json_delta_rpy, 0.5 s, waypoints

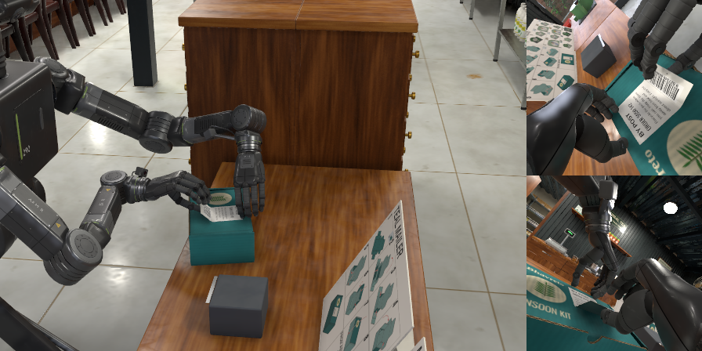R 458 84 123, 82 -3 -57, 57 -3 82, 24, tips 16 25 124, 21 64 126, 4 64 125, -12 65 121, -27 67 109. L 563 109 100, 9 -1 -100, -5 100 -1, 41, tips 15 -20 124, 21 -78 125, 4 -74 126, -12 -75 122, -27 -77 109. Base. Camera 827 -1425 929, -13 89 -43, 99 14 0

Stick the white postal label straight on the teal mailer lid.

{"right": {"position": {"x": -23.4, "y": -75.0, "z": 29.2}, "rotation": {"roll": 0.2, "pitch": 13.9, "yaw": 4.4}, "grip": 0.37, "thumb": {"thumb_x": -2.6, "thumb_y": -4.5, "thumb_z": -0.9}, "index": {"index_x": 0.0, "index_y": 7.2, "index_z": 0.0}, "middle": {"middle_x": 0.0, "middle_y": 7.8, "middle_z": 0.0}, "ring": {"ring_x": 0.0, "ring_y": 6.9, "ring_z": 0.0}, "little": {"little_x": -0.4, "little_y": 7.5, "little_z": 0.0}}, "left": {"position": {"x": -0.5, "y": 1.9, "z": -6.8}, "rotation": {"roll": 0.8, "pitch": 0.1, "yaw": 0.3}, "grip": 0.41, "thumb": {"thumb_x": -0.5, "thumb_y": 0.0, "thumb_z": 1.0}, "index": {"index_x": -0.8, "index_y": 3.3, "index_z": 0.8}, "ring": {"ring_x": 0.0, "ring_y": -0.6, "ring_z": 0.0}, "little": {"little_x": 0.0, "little_y": 0.1, "little_z": 0.0}}}
